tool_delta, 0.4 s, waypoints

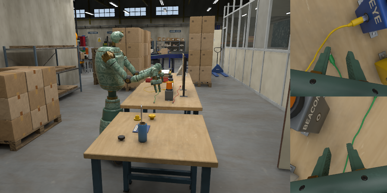R 128 470 2180, 18 94 -29, -86 1 -51, 34. L 210 469 2831, 24 94 24, 72 -1 -70, 34. Base. Camera 1406, 0 23 97, 100 1 0

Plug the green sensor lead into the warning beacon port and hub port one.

R574587533480499553500 L464497493520500446500 B500500500
